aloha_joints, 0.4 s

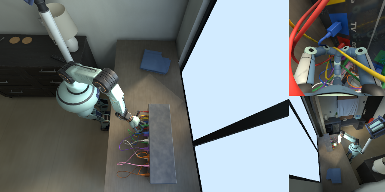R joints 43 53 118 -10 -42 35, 424 -391 65, 59 -44 -68, 18 -75 64, 0, tips 0 -10 133, 4 2 129, -8 6 134. Torso joints 315. Base. Camera 324 -648 1208, 13 43 -89, 98 -20 5
[0.754, 0.931, 2.061, -0.179, -0.739, 0.614, 0.00, 0.000, -0.010, 0.133, 0.004, 0.002, 0.129, -0.008, 0.006, 0.134, 0.315, 0.000, 0.000, 0.000]

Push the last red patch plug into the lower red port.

[0.739, 0.943, 2.022, -0.166, -0.717, 0.615, 0.10, 0.000, 0.010, 0.117, -0.014, -0.008, 0.110, 0.017, -0.010, 0.106, 0.315, 0.000, 0.000, 0.000]
